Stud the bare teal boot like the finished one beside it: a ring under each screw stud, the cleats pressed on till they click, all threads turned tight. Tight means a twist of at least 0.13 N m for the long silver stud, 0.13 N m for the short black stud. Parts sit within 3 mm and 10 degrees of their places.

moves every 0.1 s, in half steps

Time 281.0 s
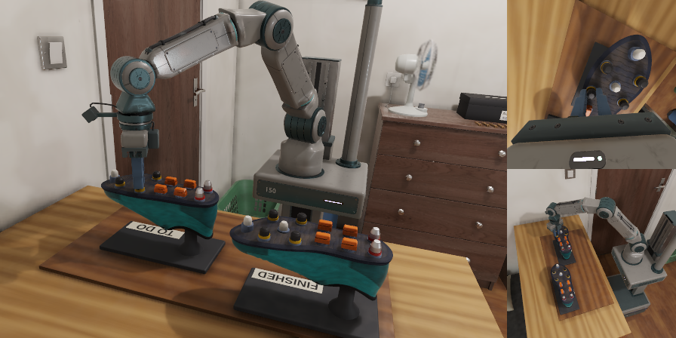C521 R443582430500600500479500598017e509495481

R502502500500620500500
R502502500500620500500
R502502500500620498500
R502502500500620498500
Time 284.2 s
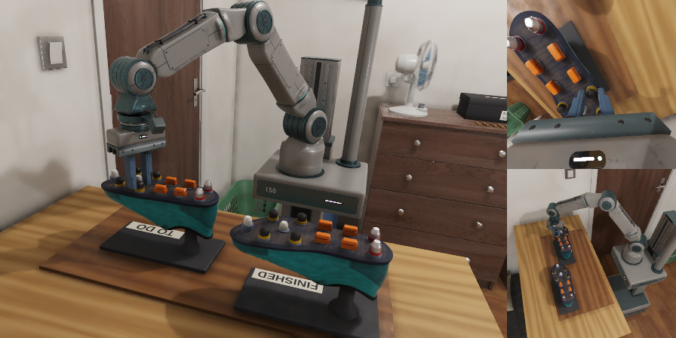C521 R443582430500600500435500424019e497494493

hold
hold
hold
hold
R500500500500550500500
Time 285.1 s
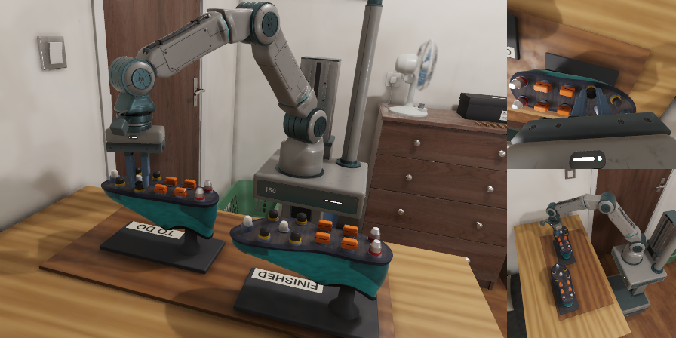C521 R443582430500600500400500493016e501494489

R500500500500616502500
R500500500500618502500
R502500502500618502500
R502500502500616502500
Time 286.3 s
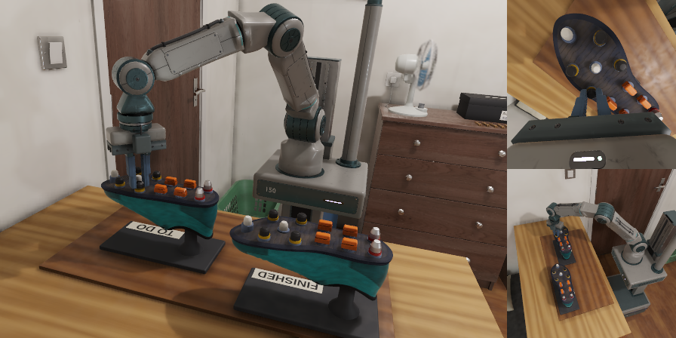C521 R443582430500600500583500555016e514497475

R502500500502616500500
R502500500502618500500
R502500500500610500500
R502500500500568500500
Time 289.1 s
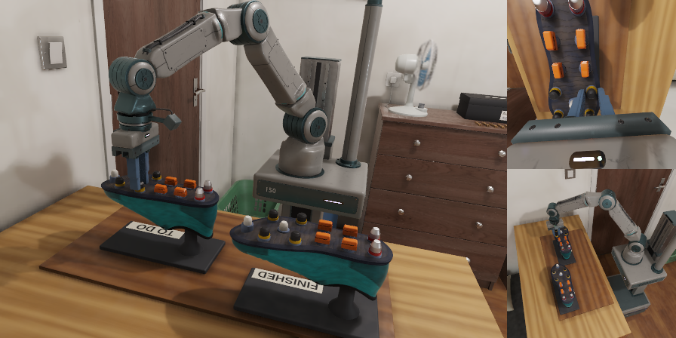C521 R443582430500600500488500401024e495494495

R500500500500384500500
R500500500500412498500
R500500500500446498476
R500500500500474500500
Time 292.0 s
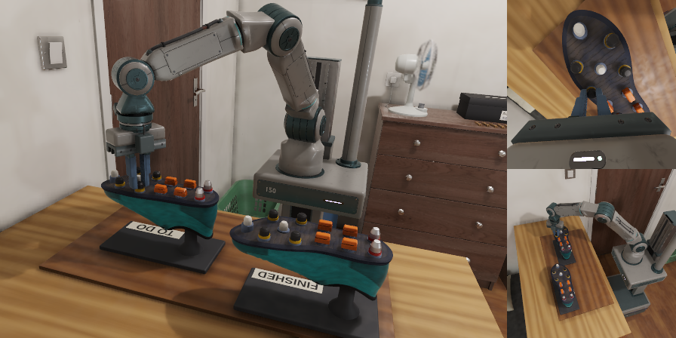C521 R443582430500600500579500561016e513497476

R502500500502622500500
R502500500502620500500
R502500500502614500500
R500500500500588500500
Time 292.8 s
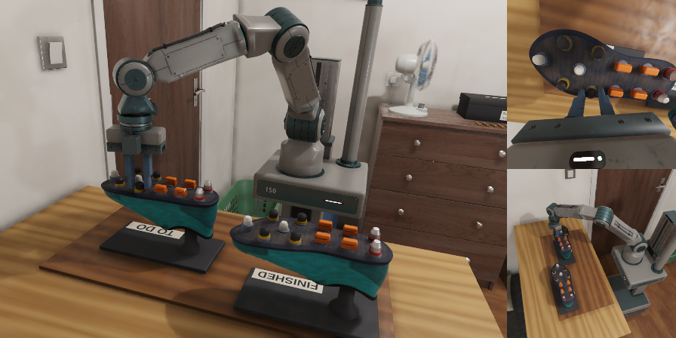C521 R443583430500600500600500499024e517500472

R500498502500380500500
R500500500500378500500
R500500500500378500500
R500500500500380500500
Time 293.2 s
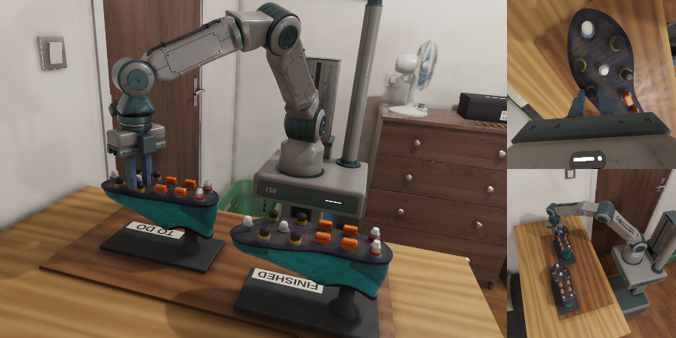C521 R443582430500600500554500584024e513497477

R500498500500380500500
R500500500500380498500
R500500500500380498500
R500500500500380500500
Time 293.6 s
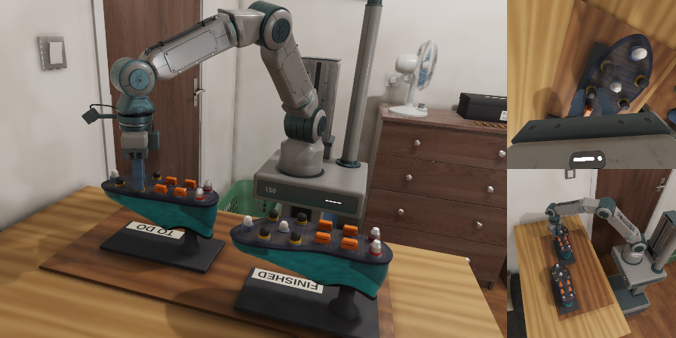C521 R443582430500600500468500595024e508495482

R500498502498380500500
R500500500500380500500
R498500500500380500500
R500500500500380498500
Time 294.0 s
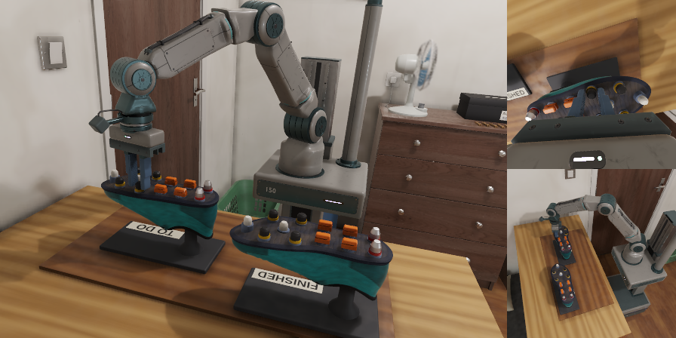C521 R443582430500600500406500534024e504494487

R500500502500380498500
R500500500500380500500e486500514
R500500498500380500500
R502500500500380500500
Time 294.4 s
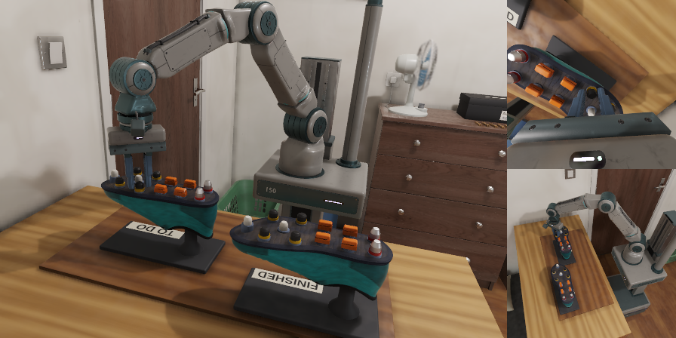C521 R443582430500600500415500448024e500494490

R500500502500378498500
R500500500500378498500
R500500500498380500500
R500500500498380500500
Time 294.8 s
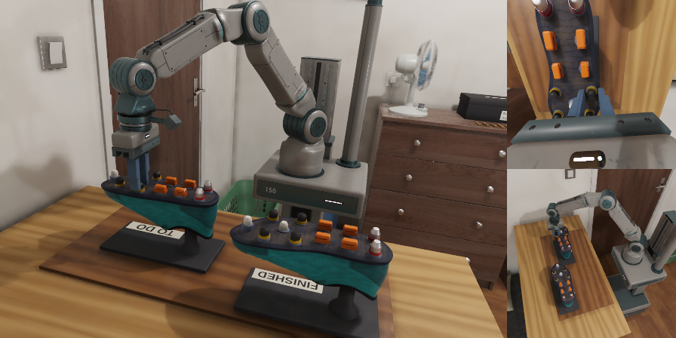C521 R443582430500600500488500401024e495494495

R500500500500386500500
R500500500500412500500
R500500500500444498476
R500498500500474500500
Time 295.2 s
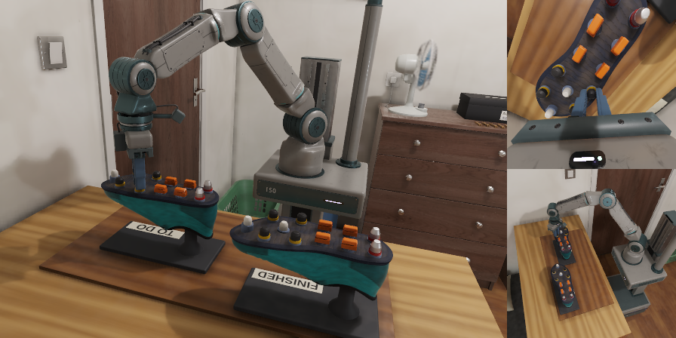C521 R443582430500600500542500409016e492495498

R500500500
R500500500500500500500
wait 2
R500500500500550500500
R500500500500600500500
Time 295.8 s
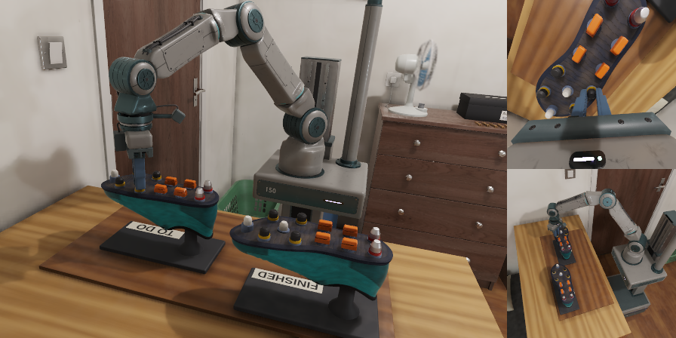C521 R443582430500600500532500405016e492495497

R500500500500620500500
R500500500500620502500
R500500500500620502500
R500500500500620502500
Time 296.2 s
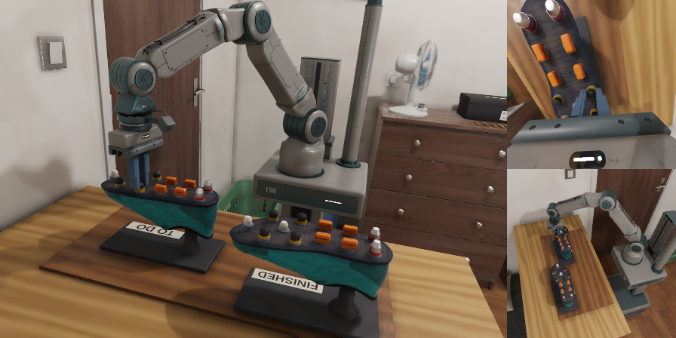C521 R443582430500600500446500416016e497494493

R500500500500620500500
R500500500500620500500
R500500500502620500500
R500500500502620500500
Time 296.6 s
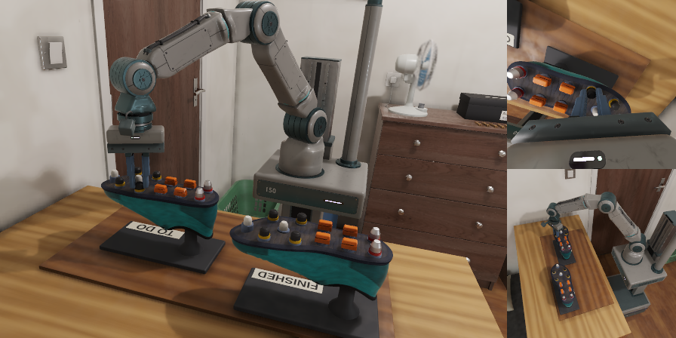C521 R443582430500600499401500490016e501494489

R500500500502620500500
R500500500500622500500
R500500500500622500500
R502500500502620500500
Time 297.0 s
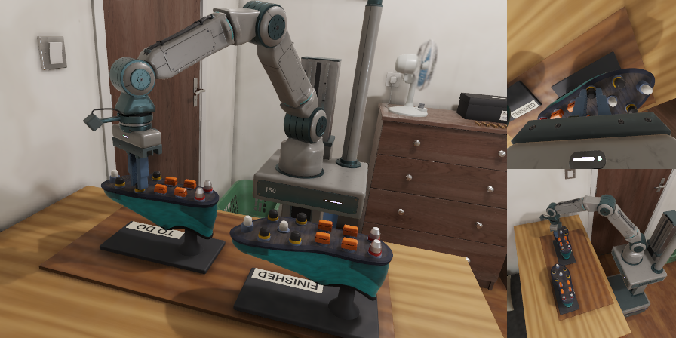C521 R443582430500600500423500564016e506494485

R502500500502620500500
R502500500502620500500
R502500500502620500500
R502500500502620500500
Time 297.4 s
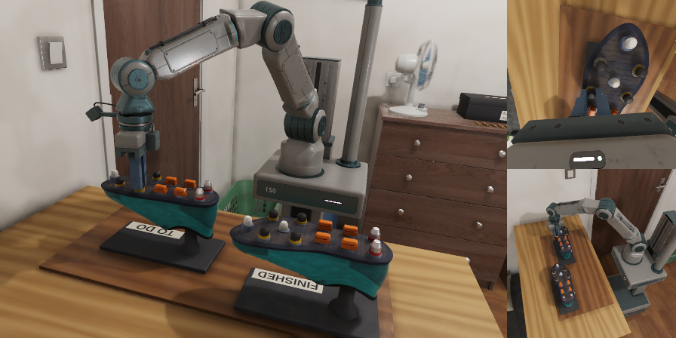C521 R443582430500600500501500600016e510495480

R502500500502620500500e525512471
R502500500502620500500
R502500500502620500500
R502500500502620500500
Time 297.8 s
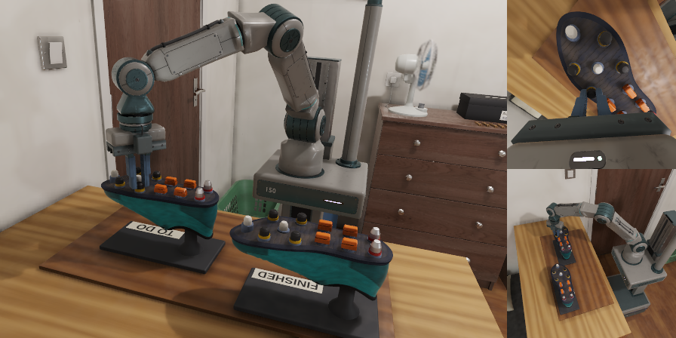C521 R443582430500600500585500552016e515498475

R502500500500622500500
R500500500500616500500
R500500500500588500500
R500500500500546500510
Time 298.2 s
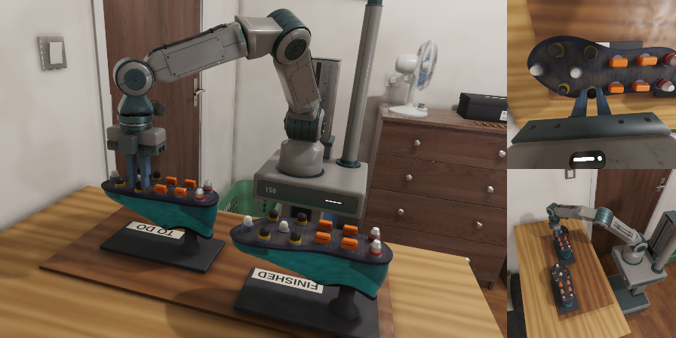C521 R443583430500600500597500475016e518501470

R500500500500476500508
R500500500500414500500
R500500502500386500500
R500500500500380500500
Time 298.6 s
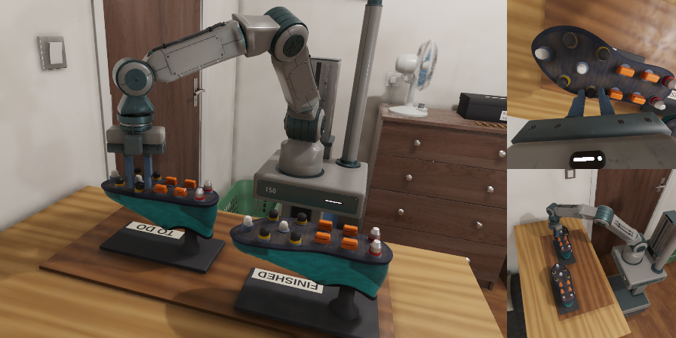C521 R443583430500600500598500521024e516499473

R500500500500378500500
R498498500500378500500
R500500502500380500500
R500500500498380500500
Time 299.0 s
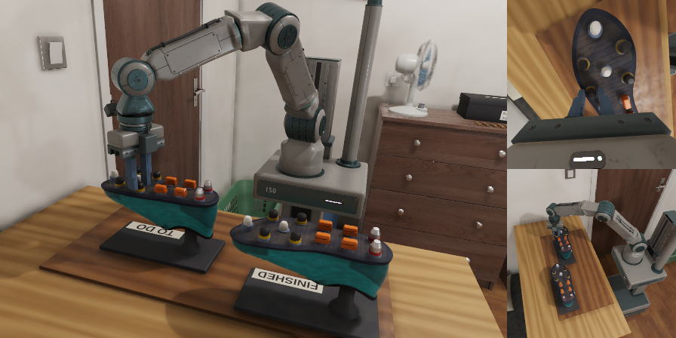C521 R443583430500600500544500590024e512496478

R500500500500380500500
R500500500500380500500
R500500500500380500500
R500498502500380498500
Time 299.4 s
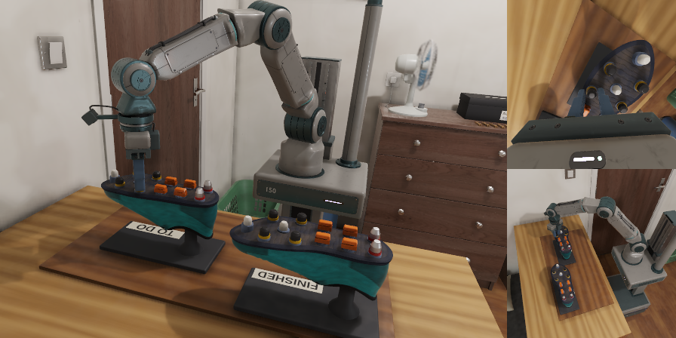C521 R443583430499600500458500591024e507494483

R500500500500380498500
R498500500500380500500
R500500500500380500500
R500500500500380500500
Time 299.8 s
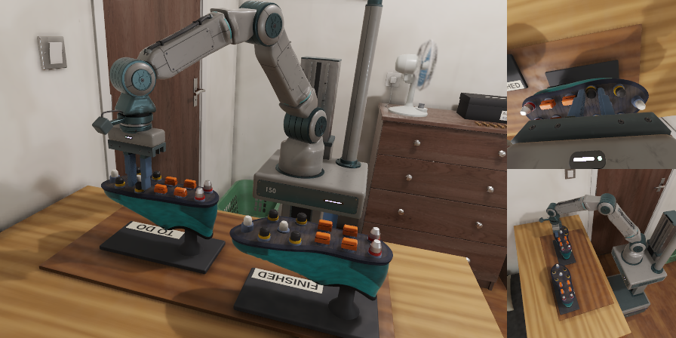C521 R443582430500600500403500523024e503494488

R500500500500380500500
R500500500500380498500
R500500500500380498500
R500500500500380500500
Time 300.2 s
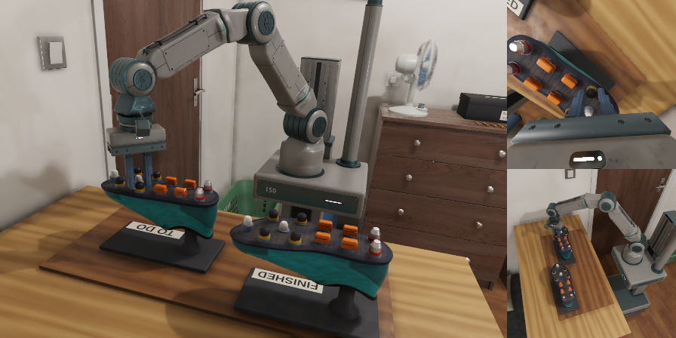C521 R443582430500600500421500438024e498494492

R500500500500378500500
R500500500500378498500
R500500500500380498500
R500500500498386498500
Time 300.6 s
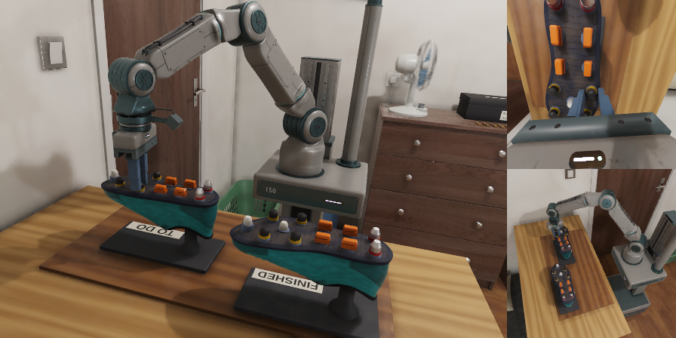C521 R443582430500600500500500400024e493495496

R500500502498412500500
R500500502500446500476
R502500500500474500500
hold
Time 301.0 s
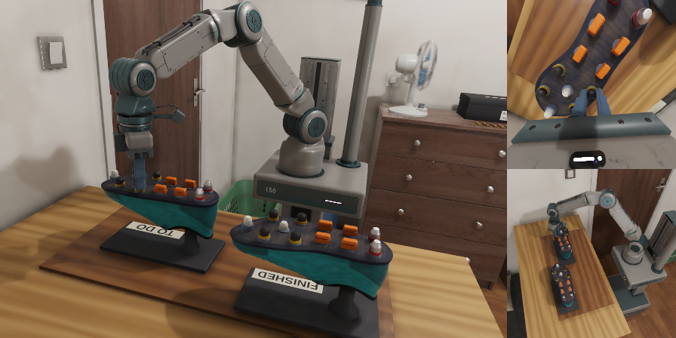C521 R443582430500600500544500410016e491495499

hold
hold
hold
R500500500500550500500
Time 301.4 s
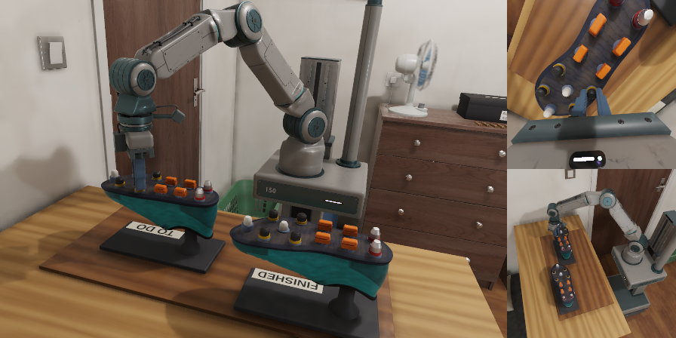C521 R443582430500600500541500409016e491495499

R500500500500598500500
R500500500500618500500e527494476
R500500500500620500500
R500500500502620500500
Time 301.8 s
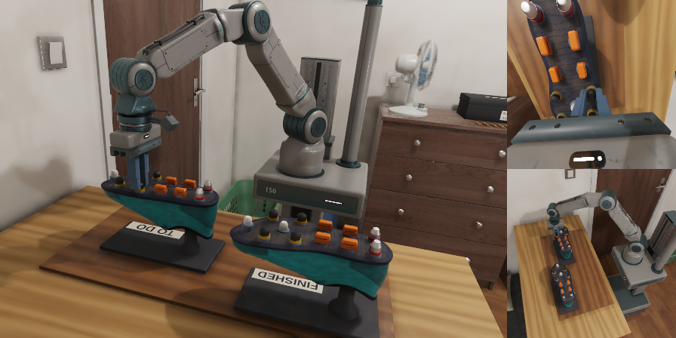C521 R443582430500600499456499410016e496494494

R500500500502618500500
R500500500502618500500
R500500500502618500500
R500500500502620500500
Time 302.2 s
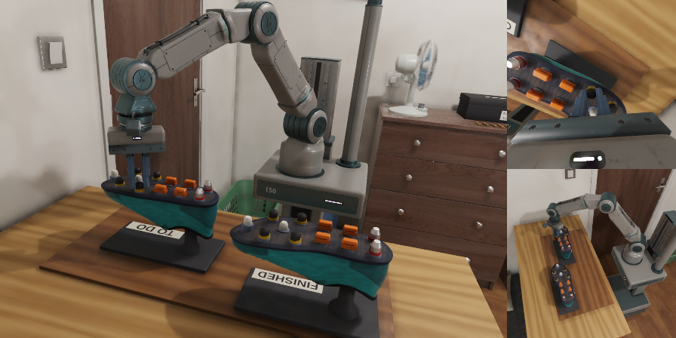C521 R443583430500600499406500466016e500494490

R500500500502620500500
R500500500500618500500
R500498500500618500500
R500500500502620500500
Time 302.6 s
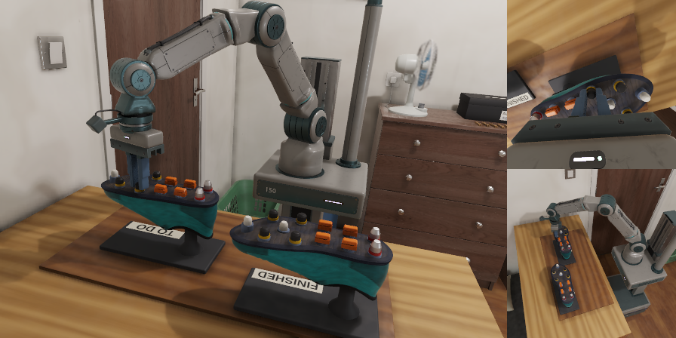C521 R443583430500600500421500561016e505494486

R500500500502620500500
R500500500502620502500
R500500500500618502500
R500500500500618500500
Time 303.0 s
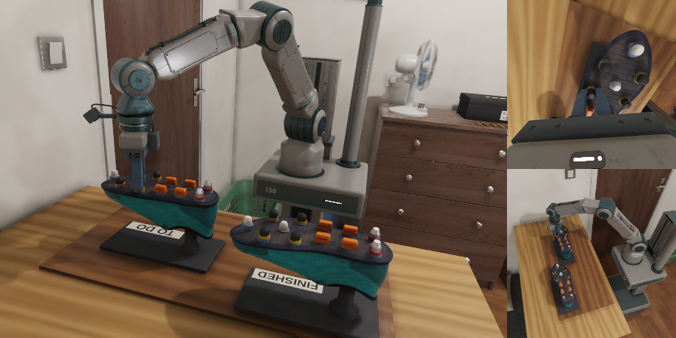C521 R443583430500600500497500600016e509495481

R502500500500620500500
R502498500502620500500
R502498500502620500500
R500498500500618500500
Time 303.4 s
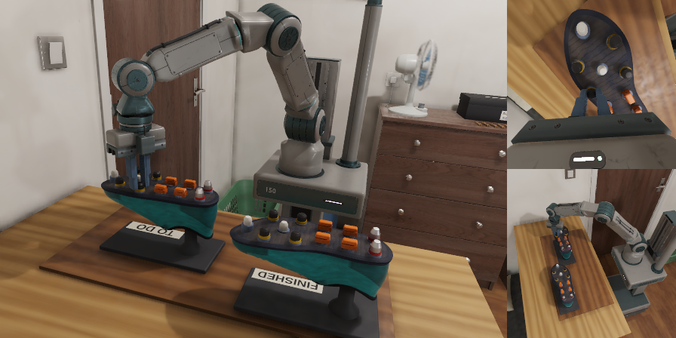C521 R443583430500600500576500565016e513497476

R500498500500612500500
R500498500500572500500
R500498500500528500500
hold
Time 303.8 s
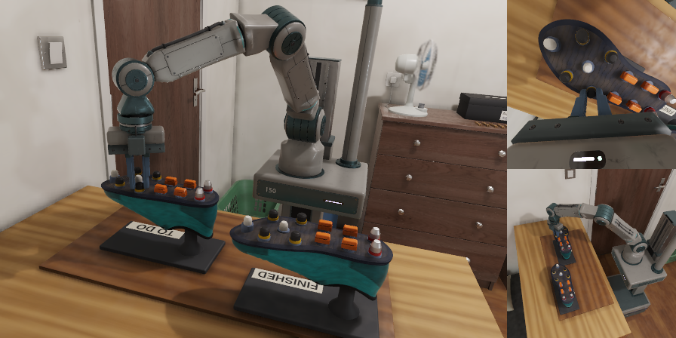C521 R443583430500600500596500529017e515498474

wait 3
R500498502
hold
hold
R500498502500502500510
R500498502500502500507
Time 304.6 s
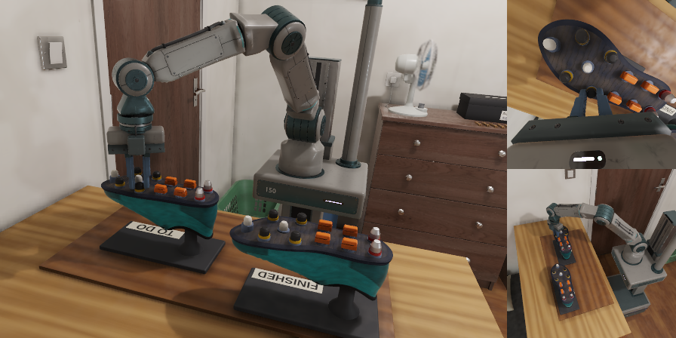C521 R443583430500600500596500528019e515498474

hold
hold
R500500500
hold
hold
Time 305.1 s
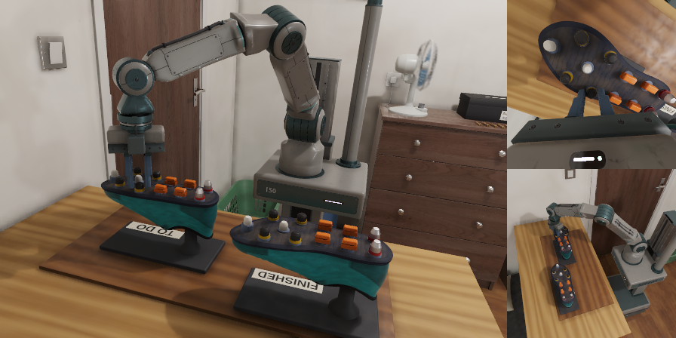C521 R443582430500600500596500528024e515498474

R502482504
R507462507
R516444516
R525436525502500500540e531466524
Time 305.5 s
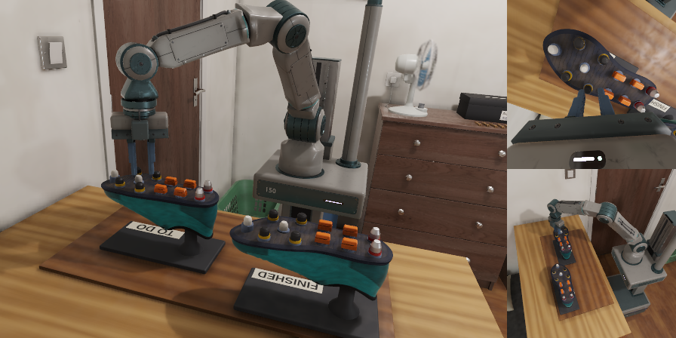C521 R444575432500600500596500528024e518495477

R534430532502500500540
R539430535500500500525
R541432539
R541434541
